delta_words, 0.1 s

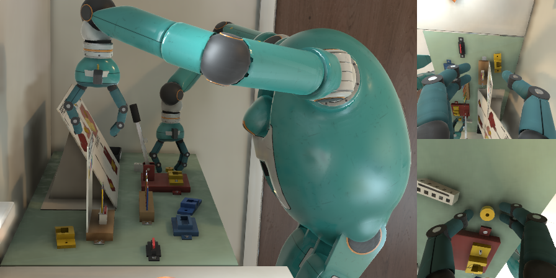R -97 547 1964, 0 100 0, 90 0 43, 46, tips 0 -32 146, 12 30 146, -12 31 147. L -219 288 1315, -1 100 1, -99 -1 -13, 56, tips 0 37 145, 12 -36 146, -12 -36 146. Base. Camera 566, 1 22 97, 100 -5 0

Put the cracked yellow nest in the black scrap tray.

R open 8t500496500i500504500m500504500 L open 1t500500500i500500500m500500500
